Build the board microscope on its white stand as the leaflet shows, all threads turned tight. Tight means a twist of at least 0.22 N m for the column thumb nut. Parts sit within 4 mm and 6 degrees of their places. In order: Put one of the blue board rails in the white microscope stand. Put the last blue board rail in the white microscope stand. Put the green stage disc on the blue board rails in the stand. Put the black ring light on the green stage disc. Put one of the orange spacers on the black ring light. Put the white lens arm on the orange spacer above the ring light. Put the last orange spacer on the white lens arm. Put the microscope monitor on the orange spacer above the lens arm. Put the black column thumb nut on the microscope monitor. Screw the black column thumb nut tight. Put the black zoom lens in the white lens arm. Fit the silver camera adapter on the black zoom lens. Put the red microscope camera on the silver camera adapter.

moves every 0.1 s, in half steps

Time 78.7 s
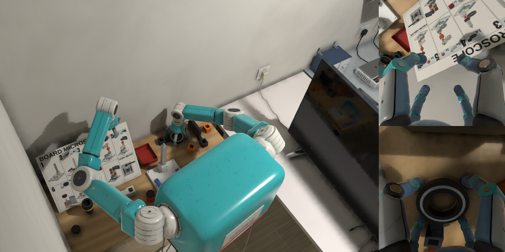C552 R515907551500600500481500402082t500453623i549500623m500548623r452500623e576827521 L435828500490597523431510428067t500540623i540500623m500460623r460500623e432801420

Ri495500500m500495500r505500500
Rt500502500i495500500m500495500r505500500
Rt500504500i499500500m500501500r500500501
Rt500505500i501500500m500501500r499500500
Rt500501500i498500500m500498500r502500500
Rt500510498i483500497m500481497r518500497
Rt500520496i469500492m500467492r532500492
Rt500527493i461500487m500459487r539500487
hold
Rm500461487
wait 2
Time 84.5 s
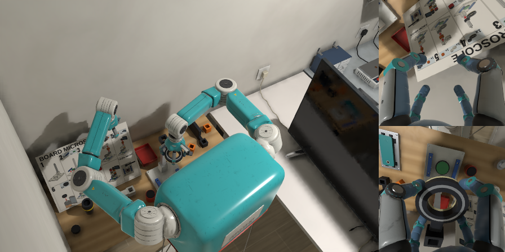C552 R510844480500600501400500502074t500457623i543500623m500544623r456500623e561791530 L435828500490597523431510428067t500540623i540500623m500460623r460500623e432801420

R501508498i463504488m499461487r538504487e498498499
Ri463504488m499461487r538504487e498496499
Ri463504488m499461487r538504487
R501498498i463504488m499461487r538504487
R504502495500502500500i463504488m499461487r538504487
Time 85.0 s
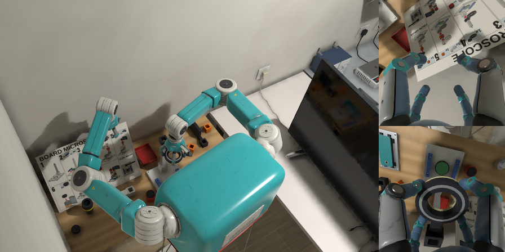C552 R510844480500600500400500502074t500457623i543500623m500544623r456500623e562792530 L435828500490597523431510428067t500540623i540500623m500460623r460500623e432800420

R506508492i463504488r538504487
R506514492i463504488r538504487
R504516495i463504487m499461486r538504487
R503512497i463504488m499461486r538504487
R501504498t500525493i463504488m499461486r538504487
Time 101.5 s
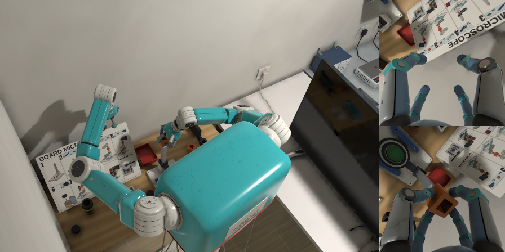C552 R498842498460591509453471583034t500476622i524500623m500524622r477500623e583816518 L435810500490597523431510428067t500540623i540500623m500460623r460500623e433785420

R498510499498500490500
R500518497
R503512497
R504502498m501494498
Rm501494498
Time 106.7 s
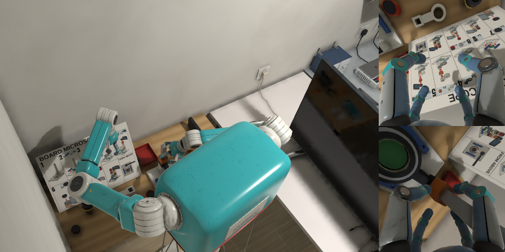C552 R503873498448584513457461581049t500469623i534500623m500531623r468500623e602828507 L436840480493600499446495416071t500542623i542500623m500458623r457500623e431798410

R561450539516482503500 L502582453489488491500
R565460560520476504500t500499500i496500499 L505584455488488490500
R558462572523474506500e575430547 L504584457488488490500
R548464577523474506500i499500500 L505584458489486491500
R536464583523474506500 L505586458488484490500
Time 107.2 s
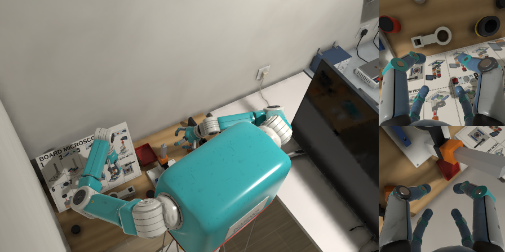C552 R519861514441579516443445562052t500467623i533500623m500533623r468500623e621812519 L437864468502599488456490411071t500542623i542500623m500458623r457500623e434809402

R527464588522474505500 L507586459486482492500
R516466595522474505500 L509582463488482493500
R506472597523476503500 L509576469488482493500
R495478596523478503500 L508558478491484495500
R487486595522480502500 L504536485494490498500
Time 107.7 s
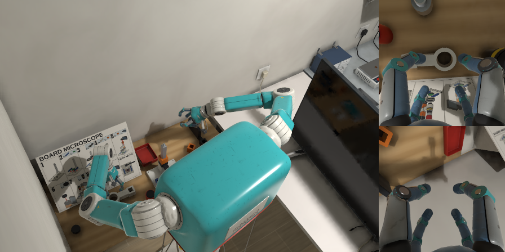C552 R521854540434573517434432534052t500467623i533500623m500533623r468500623e626794528 L439885458512597477470482406071t500542623i542500623m500458623r457500623e440817401

R487504587524482499500 L503516493498494499500
R488522570525486497500
R495528542521492496500 L500498500500500500500
R503526518515496497500 L498496499
R506516502 L501496498
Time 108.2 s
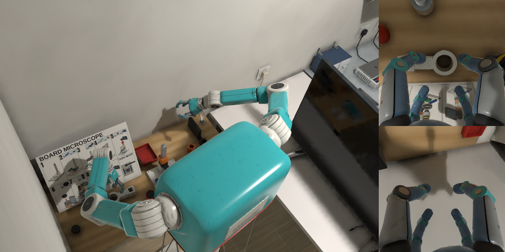C552 R519859556433570524430429513052t500467623i533500623m500533623r468500623e620793530 L439888458514596477473481406071t500542623i542500623m500458623r457500623e441818401

R503504500503500500500
R501498498
hold
hold
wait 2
R503496497
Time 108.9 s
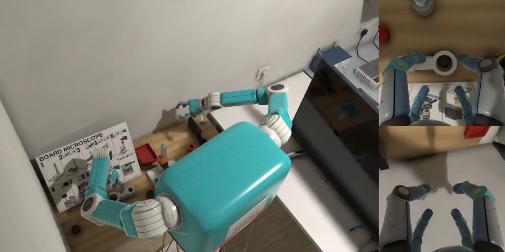C552 R519860556433570524430429512052t500467623i533500623m500533623r468500623e620794530 L439888458514596477473481406071t500542623i542500623m500458623r457500623e441818401

hold
hold
hold
L499514494
L500534490
L502554488500498500500
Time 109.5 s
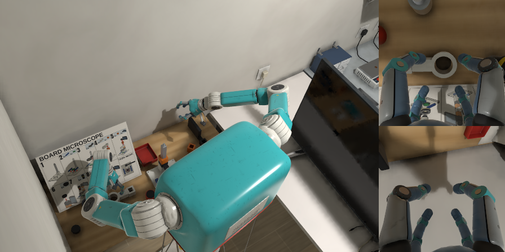C552 R520860556433570524430429512052t500467623i533500623m500533623r468500623e621794530 L439892457514596477473481406071t500542623i542500623m500458623r457500623e442819401

L502562491
L501554496
L501536498
L501516498
hold
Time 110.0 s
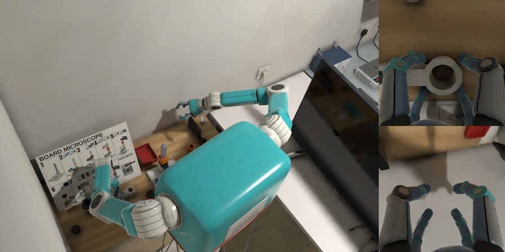C552 R520860556433570524430429512052t500467623i533500623m500533623r468500623e621794530 L439904455514596477473481406071t500542623i542500623m500458623r457500623e448821405

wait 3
Lt500496500i496500500m500504500r504500500
Lt500495500i495500500m500505500r505500500
Lt500495500i495500500
Lt500495500i495500500m500505500r505500500
Lt500495500i495500500m500505500r505500500
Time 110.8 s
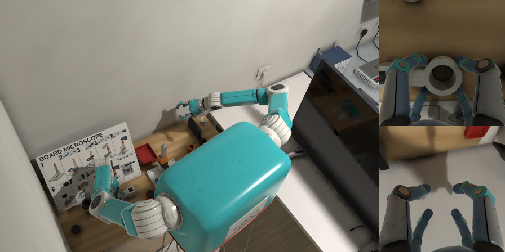C552 R520860556433570524430429512052t500467623i533500623m500533623r468500623e621794530 L439904455514596477473481406062t500537623i537500623m500462623r462500623e448821404

L500498500t500495500i495500500m500505500r505500500
Lt500501500i499500500m500505500r505500500
Lm500499500r505500500
Lt500490498i486500497m500513497r512500497
Lt500479493i472500490m500526490r526500490
Lt500473489i462500482m500536483r535500483
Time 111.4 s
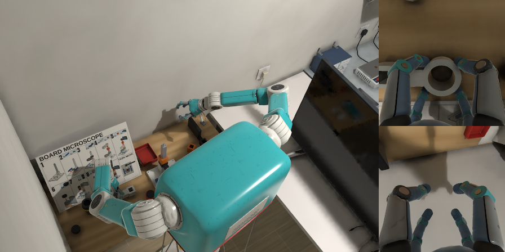C552 R520860556433570524430429512052t500467623i533500623m500533623r468500623e621794530 L439904455514596477473481406054t500534623i535500623m500467623r467500623e448821405

hold
hold
L501486498
L501474498
L500470497
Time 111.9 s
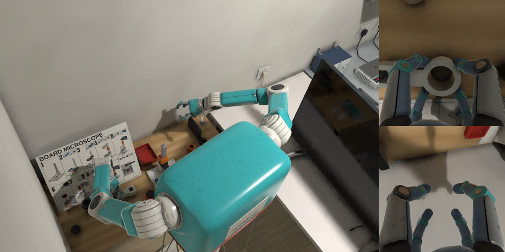C552 R520860556433570524430429512052t500467623i533500623m500533623r468500623e621794530 L439902456514596477473481406052t500533622i534500623m500467623r468500622e446821403

L500474497
L501482498
hold
hold
hold
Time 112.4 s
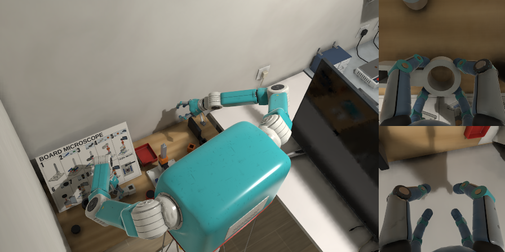C552 R520860556433570524430429512052t500467623i533500623m500533623r468500623e621794530 L439899455514596477473481406052t500533622i534500623m500467623r468500622e445821402

Le493492505
Le484482507
Le477476510
Le476474511
L501498498e479474514
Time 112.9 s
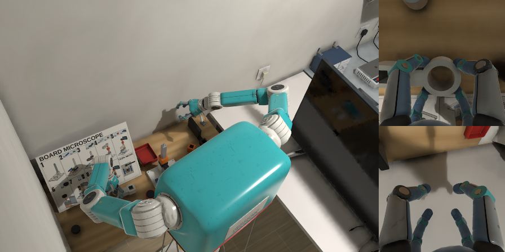C552 R520860556433570524430429512052t500467623i533500623m500533623r468500623e621794530 L439899456513596477473481405052t500533622i534500623m500467623r468500622e441816403

L501498498500500497500e483472515
L503496497e485472516
L500496497500500500500e486474514
Le492484509
R501498498
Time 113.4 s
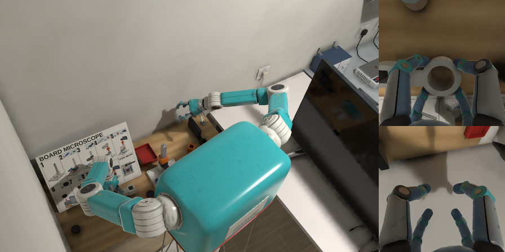C552 R520860556433570524430429512052t500467623i533500623m500533623r468500623e621794530 L439899455514596477473481405052t500533622i534500623m500467623r468500622e437809407

hold
hold
L510480500500494500500
L517462504500484503500t500476490i463499482r533499484
L525442507501476506500i463499482r533499484
L535426508498470506500i463499482m501534483r533499484
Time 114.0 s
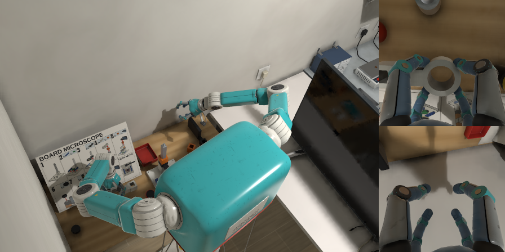C552 R520860556433570524430429512052t500467623i533500623m500533623r468500623e621794530 L442892457514597478484481403052t500533622i534500623m500468623r468500622e433806404

L542416511501464506500i463499482m501534483r533499484
L548414513501464506500i463499482m501534483r533499484
L553414514501464506500i463499481m501534483r533499484e482470501
L556414517502462504500i463499481m501534483r533498484e487472507
L557416518502462504500i463498482m501534483r533498484e491476511
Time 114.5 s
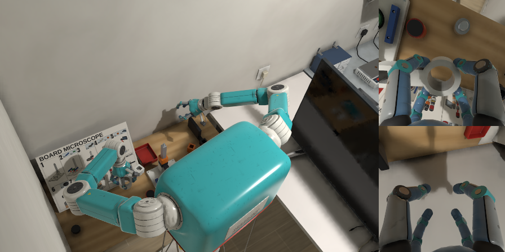C552 R520860556433570524430429512052t500467623i533500623m500533623r468500623e621794530 L456869461515598485519482403052t500533622i534500623m500467623r468500622e428798403

L560420518502462504500i464498482m501534483r533498484e497480516
L565422519503462503500i464498482m501534483r533498484
L566426520504464501500i464498482m501534483r533498484
L566430520504464501500i464498482m501534483r533498484
L565434519503462500500i464498482m501534483r533498484
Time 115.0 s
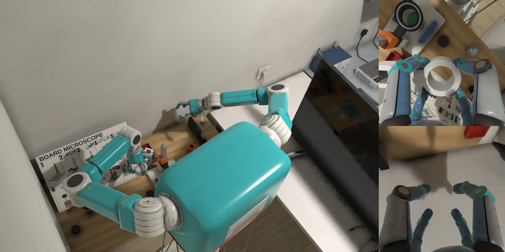C552 R520860556433570524430429512052t500467623i533500623m500533623r468500623e621794530 L473850467516599493551486415052t500533622i534500623m500467623r468500622e428794409

L563440520503462500500i464498482m501534483r533498484
L565448521504462498500i464498482m501534483r533498484
L563456520504462498500i464498482m501534483r533498484
L562462519504462498500i464498482m501534483r533498484
L559472516504464498500i464498482m501534483r533498484
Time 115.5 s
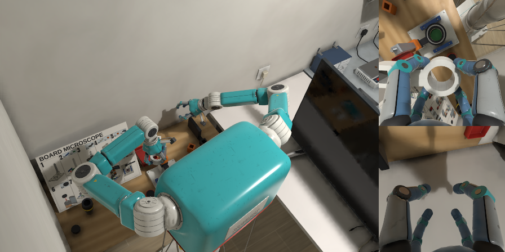C552 R520860556433570524430429512052t500467623i533500623m500533623r468500623e621794530 L490837474517599503578488438052t500533622i534500623m500467623r468500622e434793418

L556480517504464495500i464498482m501534483r533498484
L552492519504462495500i464498482m501534483r533498484
L549502516504464495500i463498482m501534483r533498484
L541514513504466495500i463498481m501534483r533498484
L535522510502468494500i463498481m501534483r533498484e521520506
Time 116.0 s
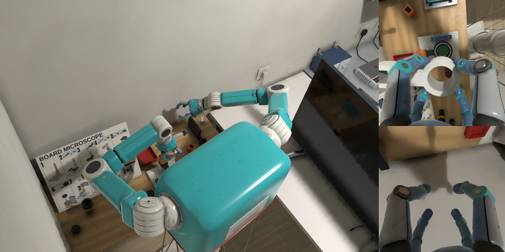C552 R520860556433570524430429512052t500467623i533500623m500533623r468500623e621794530 L503837479518598512594487467052t500533622i534500623m500467623r468500622e442797424

L523530506501478496500i464498481m501534483r533498484
L512532502501488498500i464498482m501534483r533498484
L503518500i464498482m501534483r533497484
L501504498i464497482m501534483r533497484
Li464497482m501534483r533497484
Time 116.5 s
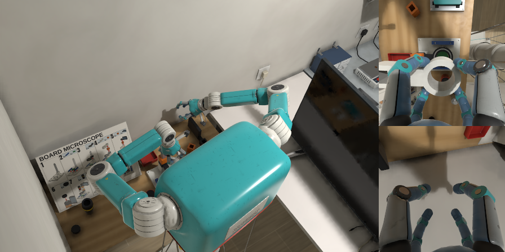C552 R520860556433570524430429512052t500467623i533500623m500533623r468500623e621794530 L506843480518597515596485478052t500533622i534500623m500467623r468500622e445800424

Li464497482m501534483r533497484
L501498498i464497482m501534483r533497484
L500502500500498500500i464497482m501534483r533497484
L500510503497496500500i464497482m501534483r533497484
L500514503i464497482m501534483r533497484
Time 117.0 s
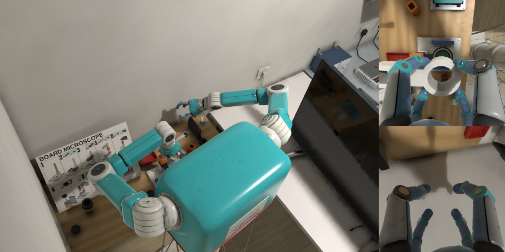C552 R520860556433570524430429512052t500467623i533500623m500533623r468500623e621794530 L506845481518597513597485480052t500533622i534500623m500467623r468500622e445801424

L501514498i464497482m501534483r533497484
L501508498i464497482m501534483r533497484
L501502498i464497482m501534483r533497484
Li464497482m501534483r533497484
Li464497482m501534483r533497484
hold
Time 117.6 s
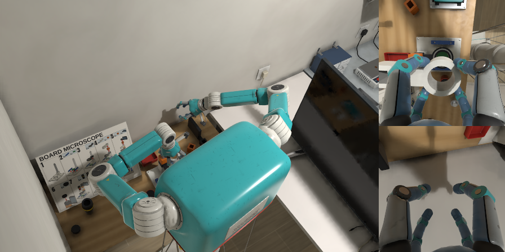C552 R520860556433570524430429512052t500467623i533500623m500533623r468500623e621794530 L506847481518597513597485480052t500533622i534500623m500467623r468500622e446802423

L501500498
L501504498
L501506498
L501506498
L501508498
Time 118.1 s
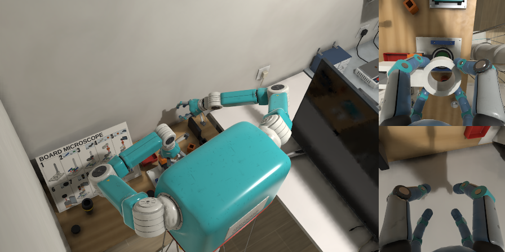C552 R520860556433570525430429512052t500467623i533500623m500533623r468500623e621794530 L507849480518597514597485480052t500533622i534500623m500468622r468500622e446803423

L500508500
L500510500
L498510499
L497508500t500475490i465500484m500533484
hold
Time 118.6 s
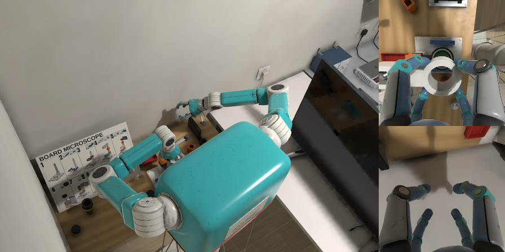C552 R520860556433570524430429512052t500467623i533500623m500533623r468500623e621794530 L507852480518597514597485480052t500533622i534500622m500468622r468500623e446804422

hold
hold
L500498500
L500512500
L500528500499500502500
L500544500497500500500
